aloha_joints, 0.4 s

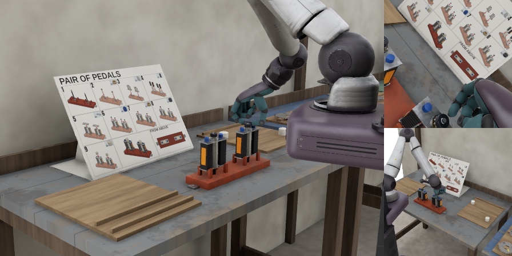R joints 6 48 -58 129 104 66 -136, 345 -231 922, 0 0 -100, 100 3 0, 10, tips 17 29 106, 18 64 107, 6 44 74, -10 40 66, -21 39 59. Torso joints 735. Base. Camera -82 1117 1261, 40 -89 -24, -91 -41 1
[0.102, 0.843, -1.008, 2.246, 1.820, 1.146, -2.377, 0.10, 0.017, 0.029, 0.106, 0.018, 0.064, 0.107, 0.006, 0.044, 0.074, -0.010, 0.040, 0.066, -0.021, 0.039, 0.059, 0.735, 0.000, 0.000, 0.000]

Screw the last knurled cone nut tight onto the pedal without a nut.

[0.055, 0.826, -0.999, 2.265, 1.845, 1.113, -2.365, 0.11, 0.017, 0.029, 0.106, 0.018, 0.064, 0.108, 0.006, 0.044, 0.074, -0.010, 0.040, 0.066, -0.021, 0.039, 0.059, 0.735, 0.000, 0.000, 0.000]
